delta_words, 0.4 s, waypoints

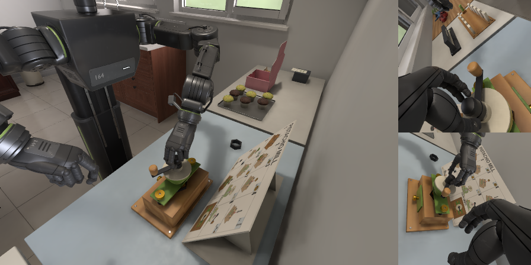R -238 319 241, -1 100 1, 97 0 25, 38, tips 12 14 104, 20 65 105, 6 64 105, -9 34 55, -18 33 50. L -48 395 380, 2 100 2, 44 -2 90, 34, tips 13 -15 104, 20 -62 105, 5 -62 105, -8 -34 51, -18 -33 47. Base. Camera 591, 2 62 79, 100 -4 0

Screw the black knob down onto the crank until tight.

R left 1 near 1 close 1t500500500i500500500m500500500r500500500l500500500 L left 3 up 1 tipnear 1 ccw 23 tipleft 1 open 1t500500500i500499500m501499500r499500503l500500501 B500500500
